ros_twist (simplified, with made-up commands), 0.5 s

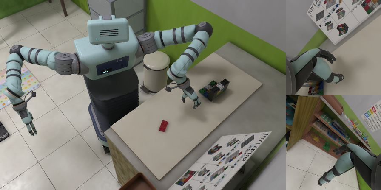R 264 -499 823, 0 0 -100, 100 0 0, 81, tips 13 -10 103, 18 89 104, 3 90 105. L 524 279 915, 0 3 -100, -84 -54 -2, 46, tips 13 -10 104, 20 -69 105, 6 -69 105. Base. Camera 1049 -216 1892, -55 24 -80, 41 91 0

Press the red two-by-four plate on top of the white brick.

right_twist: {linear: {x: 0.000, y: -0.001, z: -0.001}, angular: {x: 0.00, y: 0.00, z: 0.00}}
right_gripper: {position: 0.081}
right_thumb: {thumb_x: 0.000, thumb_y: 0.000, thumb_z: 0.000}
right_index: {index_x: 0.000, index_y: 0.000, index_z: 0.000}
right_middle: {middle_x: 0.000, middle_y: 0.000, middle_z: 0.000}
left_twist: {linear: {x: 0.038, y: -0.210, z: -0.039}, angular: {x: -0.03, y: 0.01, z: 0.26}}
left_gripper: {position: 0.046}
left_thumb: {thumb_x: 0.000, thumb_y: 0.000, thumb_z: 0.000}
left_index: {index_x: 0.000, index_y: 0.000, index_z: 0.000}
left_middle: {middle_x: 0.000, middle_y: 0.000, middle_z: 0.000}
cmd_vel: {linear: {x: 0.000, y: 0.000}, angular: {z: 0.000}}
